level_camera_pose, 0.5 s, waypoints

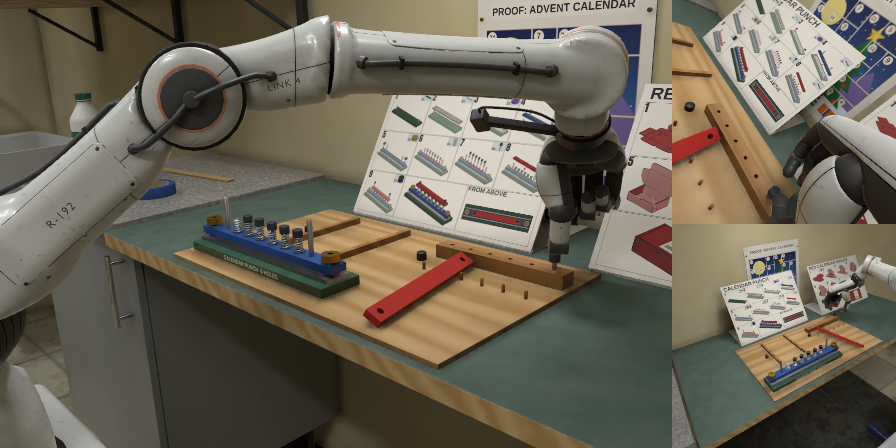R 295 304 880, 2 100 6, 33 -7 94, 13, tips 24 42 155, 25 91 157, 9 62 105, -14 57 94, -30 55 84. Base. Camera 1229, -1 28 96, 100 5 0
R574576470502600506533493594013t500500500i500500500m500500500r500500500l500500500 B500500500

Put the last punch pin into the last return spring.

R574583470502600506533493594013l500499499
